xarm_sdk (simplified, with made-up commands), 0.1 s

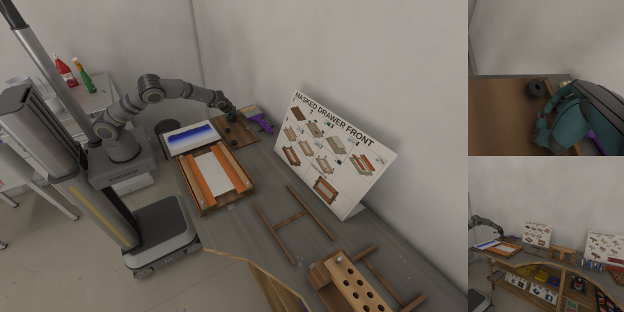R 628 22 6, 1 1 -100, 87 50 2, 4, tips 15 27 90, 16 49 91, 5 37 53. Base. Camera 228 -887 703, 28 65 -71, 89 -45 -5
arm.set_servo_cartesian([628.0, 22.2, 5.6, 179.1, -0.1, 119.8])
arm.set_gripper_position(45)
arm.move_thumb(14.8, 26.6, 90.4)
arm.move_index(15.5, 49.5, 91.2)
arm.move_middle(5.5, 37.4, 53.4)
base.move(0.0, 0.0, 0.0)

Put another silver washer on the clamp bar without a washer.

arm.set_servo_cartesian([628.1, 22.5, 14.2, 179.0, -0.1, 119.8])
arm.set_gripper_position(0)
arm.move_thumb(15.0, 30.5, 89.1)
arm.move_index(16.2, 45.9, 89.7)
arm.move_middle(5.5, 37.5, 53.2)
base.move(0.0, 0.2, 0.0)
